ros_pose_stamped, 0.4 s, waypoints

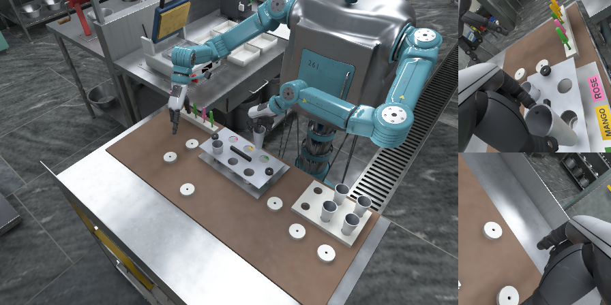R 526 -321 1049, 0 0 -100, 94 33 0, 71, tips 15 -12 123, 15 105 124, 6 43 74. L 376 -87 1032, 0 1 -100, -42 91 1, 23, tips 15 -19 124, 15 -71 126, 6 -44 64. Base. Camera 1057 378 1798, -51 -45 -73, -65 76 -2
right_pose: {position: {x: 0.5261, y: -0.3211, z: 1.0493}, orientation: {x: 0.578, y: 0.816, z: -0.002, w: 0.000}}
right_gripper: {position: 0.0711}
right_thumb: {thumb_x: 0.0151, thumb_y: -0.0121, thumb_z: 0.1229}
right_index: {index_x: 0.0153, index_y: 0.1047, index_z: 0.1241}
right_middle: {middle_x: 0.0059, middle_y: 0.0434, middle_z: 0.0740}
left_pose: {position: {x: 0.3765, y: -0.0866, z: 1.0320}, orientation: {x: 0.214, y: -0.977, z: -0.004, w: 0.001}}
left_gripper: {position: 0.0233}
left_thumb: {thumb_x: 0.0152, thumb_y: -0.0189, thumb_z: 0.1244}
left_index: {index_x: 0.0150, index_y: -0.0708, index_z: 0.1258}
left_middle: {middle_x: 0.0064, middle_y: -0.0436, middle_z: 0.0638}
base: {forward: 0.0000, left: 0.0000, turn_left: 0.000}

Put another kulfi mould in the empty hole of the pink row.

right_pose: {position: {x: 0.5261, y: -0.3211, z: 1.0494}, orientation: {x: 0.578, y: 0.816, z: -0.001, w: 0.000}}
right_gripper: {position: 0.0715}
right_thumb: {thumb_x: 0.0152, thumb_y: -0.0114, thumb_z: 0.1235}
right_index: {index_x: 0.0151, index_y: 0.1061, index_z: 0.1239}
right_middle: {middle_x: 0.0059, middle_y: 0.0434, middle_z: 0.0739}
left_pose: {position: {x: 0.3830, y: -0.1862, z: 1.0383}, orientation: {x: 0.200, y: -0.980, z: -0.003, w: 0.000}}
left_gripper: {position: 0.0087}
left_thumb: {thumb_x: 0.0163, thumb_y: -0.0313, thumb_z: 0.1224}
left_index: {index_x: 0.0169, index_y: -0.0578, index_z: 0.1228}
left_middle: {middle_x: 0.0063, middle_y: -0.0443, middle_z: 0.0625}
base: {forward: 0.0000, left: -0.0002, turn_left: 0.000}
